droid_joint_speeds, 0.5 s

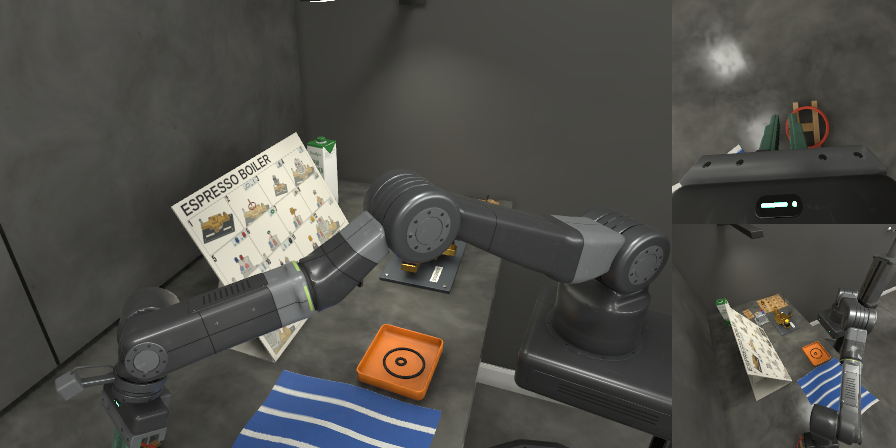R joints -52 76 22 11 60 -26, 604 639 71, 11 39 -91, 96 -27 0, 13. Torso joints 480. Base. Camera 108 831 664, 47 -75 -46, -86 -51 -4

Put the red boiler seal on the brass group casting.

[0.02, 0.01, 0.20, 0.03, -0.20, -0.07, 0.89, 0.000, 0.000, 0.000, 0.000]
